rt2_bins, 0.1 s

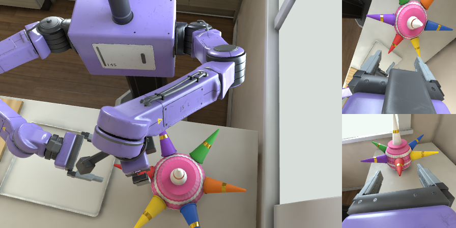R 496 -18 190, 14 92 -37, 99 -13 7, 94. L 516 101 327, 0 1 -100, 94 33 0, 94. Base. Camera 642 190 927, -38 -3 -93, -5 100 -1

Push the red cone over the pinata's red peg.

0 128 128 128 128 128 128 0 128 128 128 128 128 128 1 128 128 128
